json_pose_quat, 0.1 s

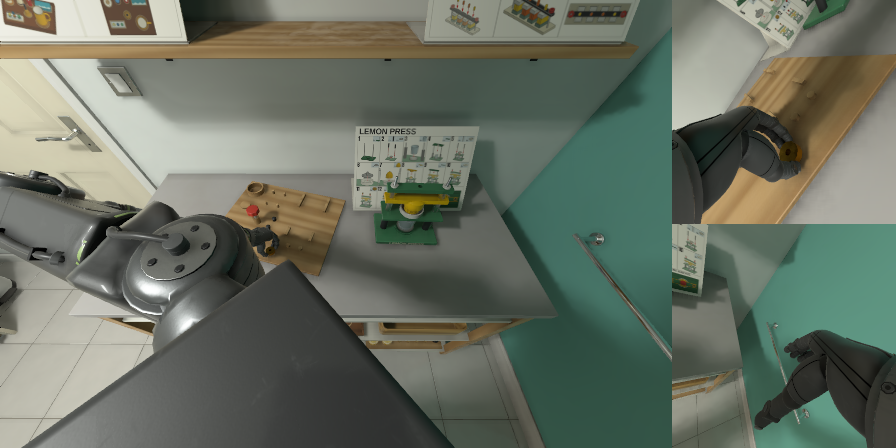R 520 -229 406, 0 0 -100, 100 0 0, 81, tips 13 -10 103, 18 89 104, 3 90 105, -11 90 102, -24 88 86. L 199 490 27, 0 0 -100, -96 -27 0, 25, tips 13 -20 105, 20 -58 105, 5 -57 105, -8 -34 55, -18 -33 50. Base. Head 48 52. Camera 102 57 662, 41 46 -79, 74 -67 0
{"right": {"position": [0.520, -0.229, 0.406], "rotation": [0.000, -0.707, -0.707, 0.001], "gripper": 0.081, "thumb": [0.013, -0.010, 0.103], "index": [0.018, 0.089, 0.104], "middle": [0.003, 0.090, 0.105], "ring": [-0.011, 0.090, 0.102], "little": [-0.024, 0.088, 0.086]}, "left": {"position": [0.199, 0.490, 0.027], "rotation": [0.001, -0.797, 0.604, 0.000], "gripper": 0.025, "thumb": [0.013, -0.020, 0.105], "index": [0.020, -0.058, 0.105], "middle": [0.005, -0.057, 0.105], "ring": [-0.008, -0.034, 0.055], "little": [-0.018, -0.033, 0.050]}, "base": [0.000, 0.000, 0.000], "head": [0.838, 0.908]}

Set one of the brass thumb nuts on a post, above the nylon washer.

{"left": {"position": [0.203, 0.490, 0.039], "rotation": [0.000, -0.800, 0.600, 0.001], "gripper": 0.008, "thumb": [0.014, -0.036, 0.101], "index": [0.019, -0.050, 0.103], "middle": [0.005, -0.052, 0.103], "ring": [-0.008, -0.034, 0.053], "little": [-0.018, -0.033, 0.048]}}
